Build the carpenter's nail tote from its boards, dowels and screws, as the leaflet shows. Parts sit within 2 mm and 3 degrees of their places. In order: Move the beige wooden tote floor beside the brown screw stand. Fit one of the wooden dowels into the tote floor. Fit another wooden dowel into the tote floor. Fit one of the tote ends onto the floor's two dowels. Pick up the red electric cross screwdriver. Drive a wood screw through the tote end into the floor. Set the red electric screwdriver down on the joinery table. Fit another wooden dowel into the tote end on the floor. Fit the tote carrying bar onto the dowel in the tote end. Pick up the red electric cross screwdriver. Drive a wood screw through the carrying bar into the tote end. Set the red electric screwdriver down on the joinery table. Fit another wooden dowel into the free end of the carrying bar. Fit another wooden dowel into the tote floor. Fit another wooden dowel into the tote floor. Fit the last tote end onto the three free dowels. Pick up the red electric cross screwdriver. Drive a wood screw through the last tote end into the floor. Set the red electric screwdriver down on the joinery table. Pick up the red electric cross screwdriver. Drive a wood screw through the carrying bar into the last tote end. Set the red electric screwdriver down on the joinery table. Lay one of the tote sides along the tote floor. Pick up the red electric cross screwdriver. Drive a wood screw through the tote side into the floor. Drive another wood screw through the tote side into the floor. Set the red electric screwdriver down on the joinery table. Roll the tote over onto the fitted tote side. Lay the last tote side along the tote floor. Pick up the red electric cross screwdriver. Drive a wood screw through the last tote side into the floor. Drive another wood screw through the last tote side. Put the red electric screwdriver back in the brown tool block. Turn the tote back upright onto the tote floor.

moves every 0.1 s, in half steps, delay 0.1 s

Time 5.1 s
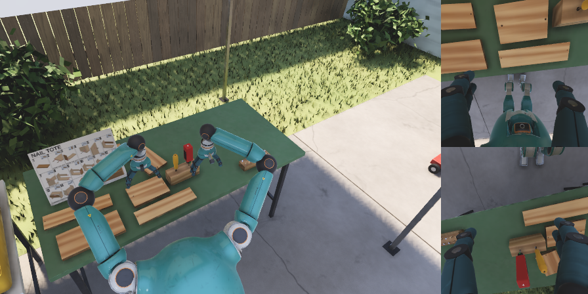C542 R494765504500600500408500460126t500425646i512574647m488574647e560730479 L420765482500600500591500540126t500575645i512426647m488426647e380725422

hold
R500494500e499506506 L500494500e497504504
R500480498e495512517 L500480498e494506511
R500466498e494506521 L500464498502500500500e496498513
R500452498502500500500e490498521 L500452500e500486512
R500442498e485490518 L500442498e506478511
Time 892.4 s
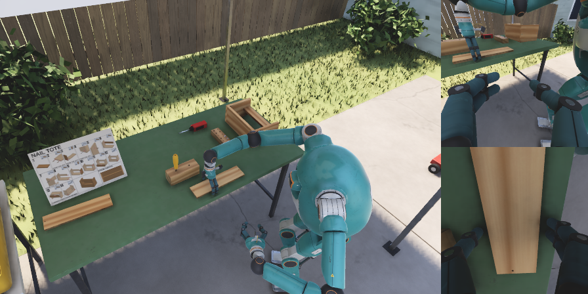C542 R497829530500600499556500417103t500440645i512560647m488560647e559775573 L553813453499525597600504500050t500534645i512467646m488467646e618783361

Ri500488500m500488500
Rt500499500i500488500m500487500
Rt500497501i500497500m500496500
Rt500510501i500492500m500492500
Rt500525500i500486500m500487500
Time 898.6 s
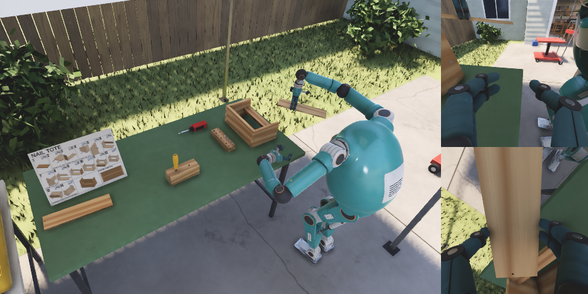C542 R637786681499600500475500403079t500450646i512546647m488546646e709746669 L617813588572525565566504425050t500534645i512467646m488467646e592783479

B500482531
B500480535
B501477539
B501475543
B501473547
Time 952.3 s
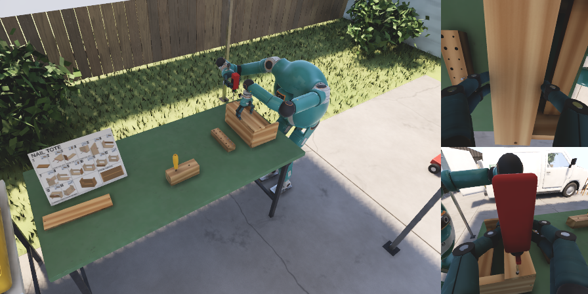C542 R535758693542520411410499457035t500476644i512528647m488528647e547789795 L554796657500600500585500553079t500551645i512455646m488455646e606742604

hold
hold
hold
hold
hold
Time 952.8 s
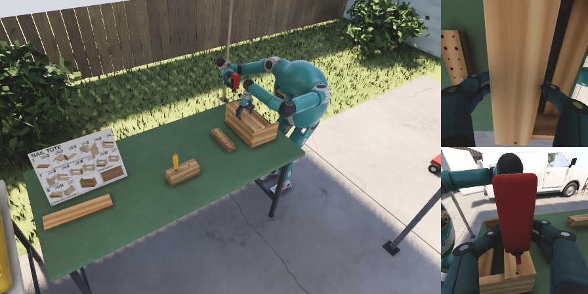C542 R535758693542520411410499457035t500476644i512528647m488528647e547789795 L553796657500600500585500553079t500551645i512455646m488455646e606742604

hold
hold
hold
hold
hold
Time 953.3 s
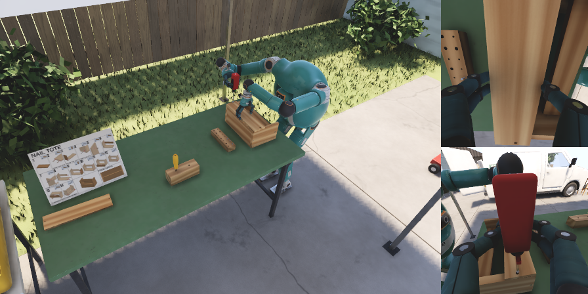C542 R535758693542520411410499457035t500476644i512528647m488528647e547789795 L553796657500600500585500553079t500551645i512455646m488455646e606742604

hold
Rt500538479i500465485m500464484
hold
hold
hold
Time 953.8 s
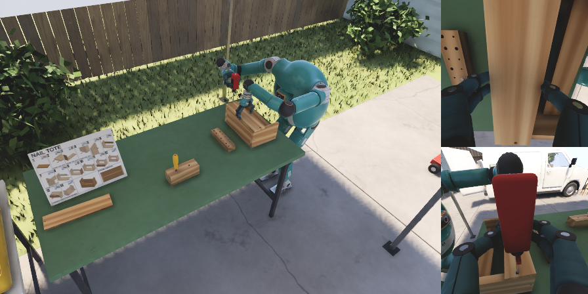C542 R535758693542520411410499457035t500476644i512528647m488528647e547789795 L553796657500600500585500553079t500551645i512455646m488455646e606742604

hold
hold
hold
hold
hold
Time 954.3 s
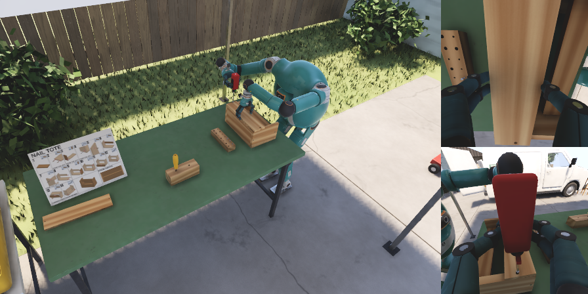C542 R535758693542520411410499457035t500476644i512528647m488528647e547789795 L553796657500600500585500553079t500551645i512455646m488455646e606742604

hold
hold
hold
hold
hold
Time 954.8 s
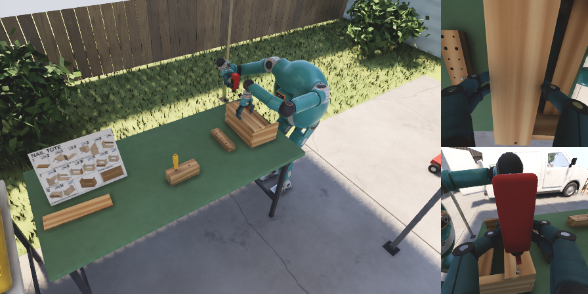C542 R535758693542520411410499457035t500476644i512528647m488528647e547789795 L553796657500600500585500553079t500551645i512455646m488455646e606742604

hold
hold
hold
hold
hold
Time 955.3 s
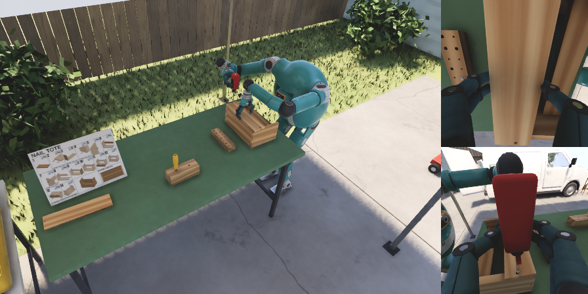C542 R535758693542520411410499457035t500476644i512528647m488528647e547789795 L553796657500600500585500553079t500551645i512455646m488455646e606742604

hold
hold
hold
hold
hold
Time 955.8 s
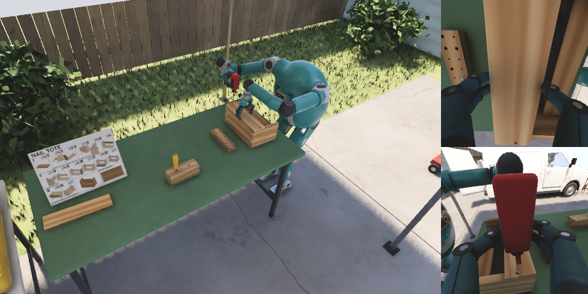C542 R535758693542520411410499457035t500476644i512528647m488528647e547789795 L553796657500600500585500553079t500551645i512455646m488455646e606742604

L498498500
L496500497500502500500
hold
hold
hold
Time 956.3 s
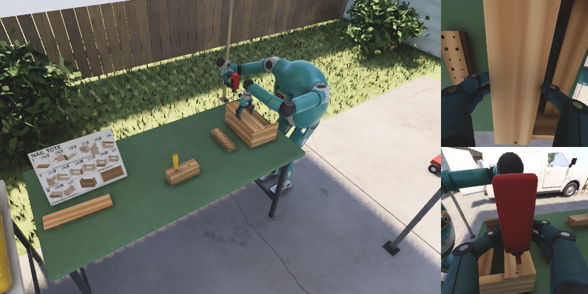C542 R535758693542520411410499457035t500476644i512528647m488528647e547789795 L553796656500600500585500552079t500551645i512455646m488455646e606742604

L498500500
hold
hold
hold
R498516500
R498518498504502499500
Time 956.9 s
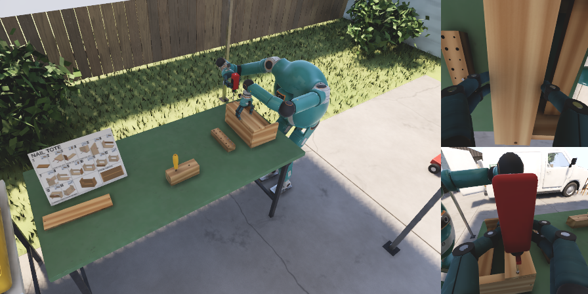C542 R535758693542520411410499457035t500476644i512528647m488528647e547789795 L553796656500600500585500552079t500551645i512455646m488455646e606742604

hold
R498520500
R498522500
R498524500
hold
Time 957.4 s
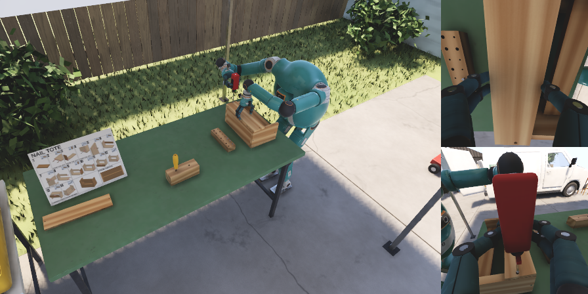C542 R535759693542520411410499457035t500476644i512528647m488528647e547789795 L553796656500600500585500552079t500551645i512455646m488455646e606742604

R496524499
hold
R498524500
hold
hold
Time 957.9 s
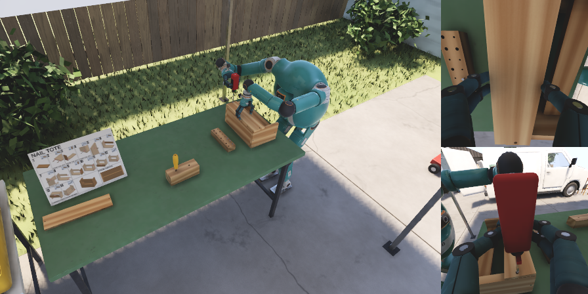C542 R535759693542520411410500457035t500476644i512528647m488528647e547789795 L553796656500600500585500552079t500551645i512455646m488455646e606742604

R498524498
hold
hold
hold
hold
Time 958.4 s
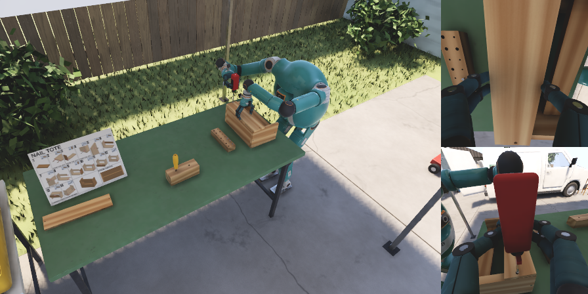C542 R535759692542520411410500457035t500476644i512528647m488528647e547790794 L553796656500600500585500552079t500551645i512455646m488455646e606742604

R498524500
hold
hold
hold
hold
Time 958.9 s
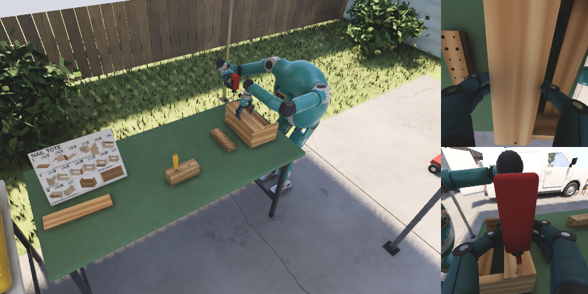C542 R535759692542520412410500457035t500477644i512528647m488528647e547790794 L553796656500600500585500552079t500551645i512455646m488455646e606742604

hold
R498522500
hold
R498524500
hold
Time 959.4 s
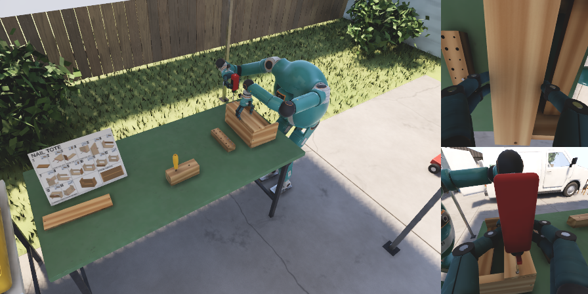C542 R535760692542520412410500457035t500477644i512528647m488528647e547790794 L553796656500600500585500552079t500551645i512455646m488455646e606742604

hold
hold
hold
hold
R498524500
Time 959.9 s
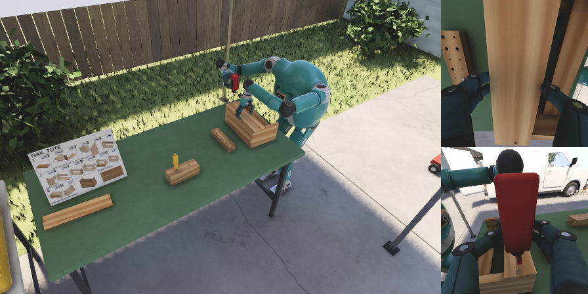C542 R535760692542520412410500457035t500477643i512528647m488529647e547790794 L553796656500600500585500552079t500551645i512455646m488455646e606742604

hold
hold
hold
hold
hold
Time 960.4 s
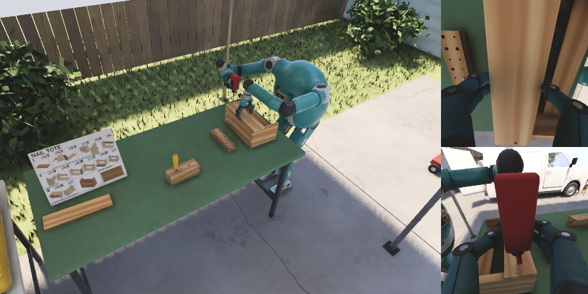C542 R535760692542520412410500457035t500477643i512528647m488529647e547790794 L553796656500600500585500553079t500551645i512455646m488455646e606742604

hold
hold
hold
hold
hold
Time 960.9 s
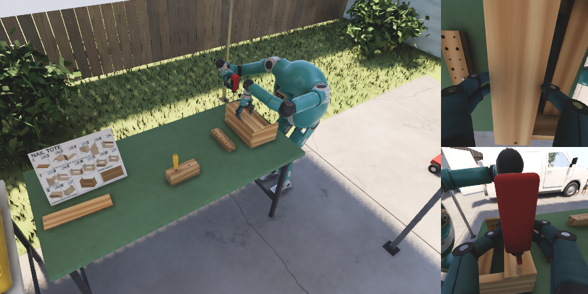C542 R535760692542520412410500457035t500477643i512529647m488529647e547790794 L553796656500600500585500553079t500551645i512455646m488455646e606742604

hold
hold
hold
hold
hold
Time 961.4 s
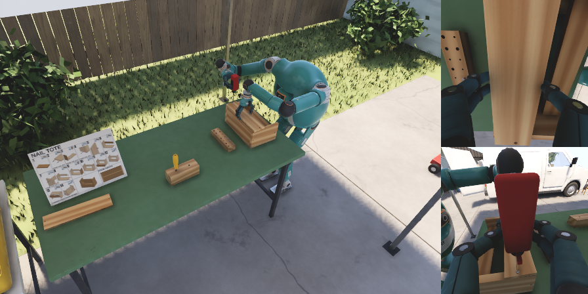C542 R535760692542520412410500457035t500477643i512529647m488529647e547790794 L553796656500600500585500553079t500551645i512455646m488455646e606742604

R498522500
hold
R496524499
hold
R496526499
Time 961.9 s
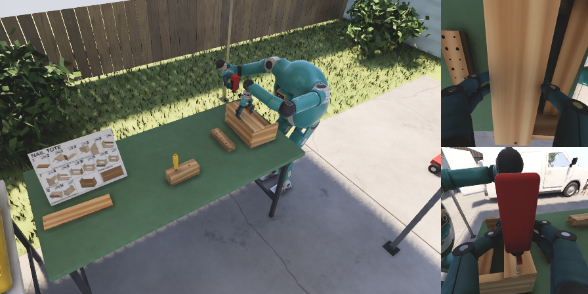C542 R535760692542520412410500457035t500477643i512529647m488529647e547790794 L553796656500600500585500553079t500551645i512455646m488455646e606742604

hold
hold
R498526500
hold
hold
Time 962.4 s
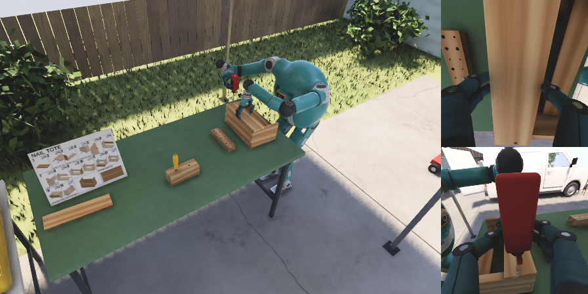C542 R535761692542520412410500457035t500477643i512529647m488529647e548790794 L553796656500600500585500553079t500551645i512455646m488455646e606742604

hold
hold
hold
hold
hold
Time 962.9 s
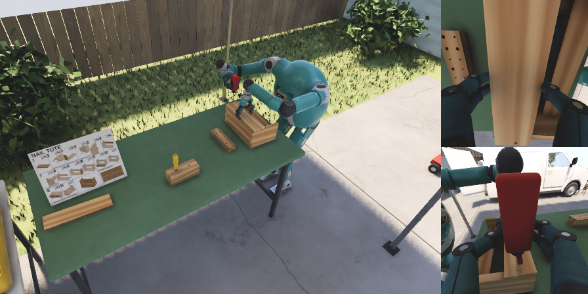C542 R535761692542520412410500457035t500477643i512529647m488529648e548790794 L553796656500600500585500553079t500551645i512455646m488455646e606742604

hold
hold
hold
hold
hold
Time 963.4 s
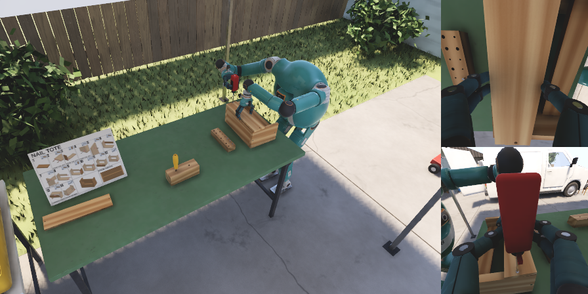C542 R535761692542520412410500457035t500478643i512529647m488529648e548791794 L553796656500600500585500553079t500551645i512455646m488455646e606742604

hold
hold
R496524499506504501500
hold
hold
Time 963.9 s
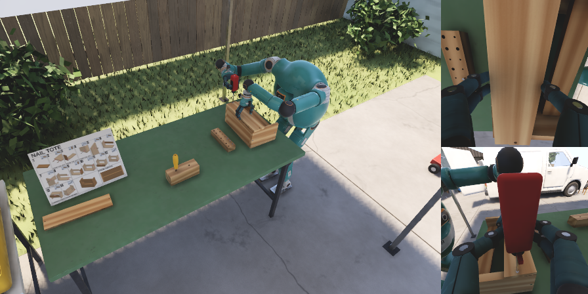C542 R535761692542521412410500457035t500478643i512530648m488530648e547790794 L553796656500600500585500552079t500551645i512455646m488455646e606742604

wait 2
R498526498
R498526498506504499500
hold
R496526499506504501500
hold
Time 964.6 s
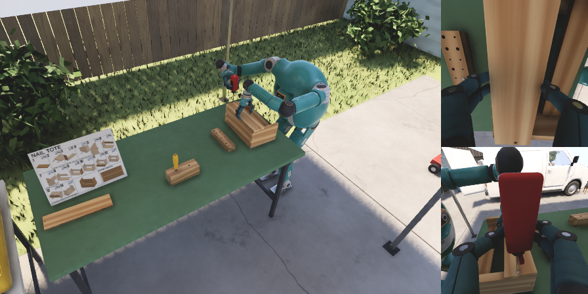C542 R535761692543521412410500456035t500479642i512530648m488530648e547790794 L553796656500600500585500552079t500551645i512455646m488455646e606742604

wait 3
R496528501
hold
hold
R498528500 L498500502500500498500
hold
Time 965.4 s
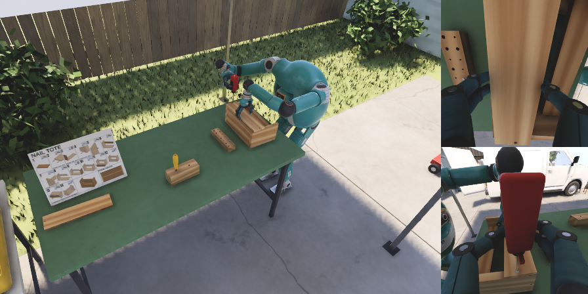C542 R535761692543521412410500456035t500479642i512531648m488531648e547790794 L553796656500600500585500552079t500551645i512455646m488455646e606742604

hold
R496528499
hold
R496530499
hold
hold
R494532499
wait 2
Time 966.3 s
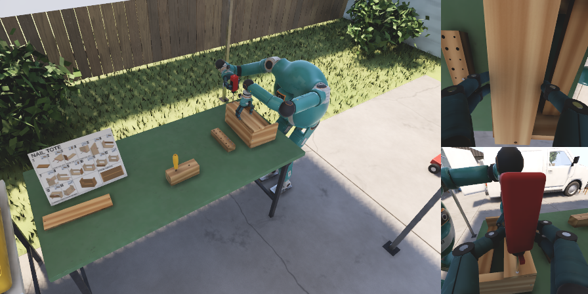C542 R535761692543521412410500456035t500479642i512531648m488531648e547790794 L553796656500600500585500552079t500551645i512455646m488455646e605742604

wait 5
R498526500
R498518500504504501500
R498512500502502500500
R498508500
R498502500500502500500
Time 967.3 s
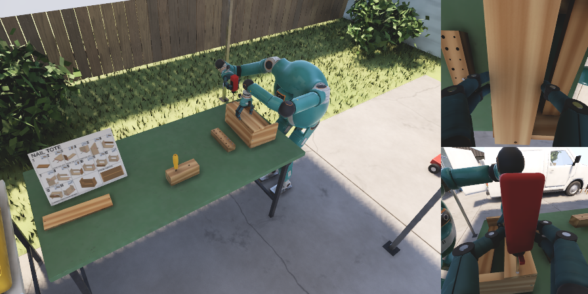C542 R535761692544521413411500455035t500479642i512531648m488531648e547790793 L553796656500600500585500552079t500551645i512455646m488455646e605742604

R500494502
R500484500
R500476500
R500474500
R500476500i500464485m500463485 L500500500
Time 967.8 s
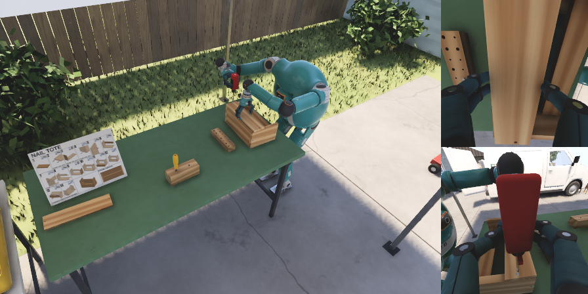C542 R535756692543521412410500456035t500478643i512530647m488530648e545788793 L553796656500600500585500552079t500551645i512455646m488455646e605742604

R500486500
Lt500472498
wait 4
R500502502
hold
hold
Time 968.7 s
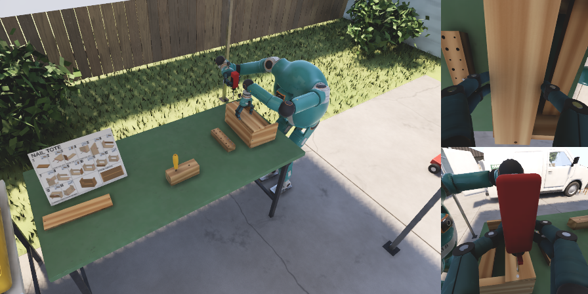C542 R535755692543521412410500456035t500478643i512530647m488530648e544787793 L553796656500600500585500552079t500551646i512455646m488455646e606742604

hold
Lt500486500i500511499m500512499
Lt500500501i500500501m500500501
Lt500501500i500498500m500498500
Lt500502500i500497500m500497500
Lt500503500i500497500m500497500
Lt500507500i500491500m500491500
Lt500511499i500487500m500486500
Lt500506500
Lm500494500
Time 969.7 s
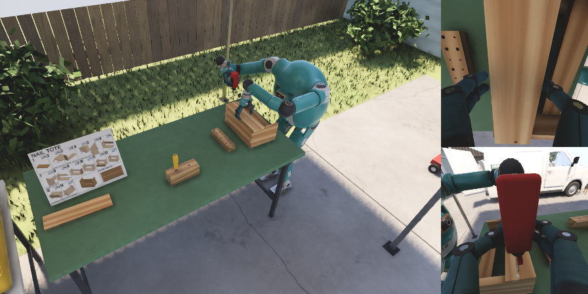C542 R535755692543521412410500456035t500478643i512530647m488530648e545787793 L553796656500600500585500552102t500562646i512443647m488443647e605742604

hold
hold
Li500499500
hold
hold
Rt500537479i500464486
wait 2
L511500486
L520500469
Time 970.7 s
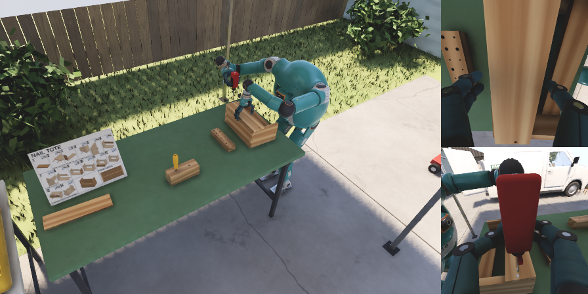C542 R535755692543521412410500456035t500478643i512530648m488530648e545787793 L553796656500600500585500552106t500563646i512439647m488439647e606742603

L526500454
L531500449
L533500447
L531500447e546494459
L531500447e545492461
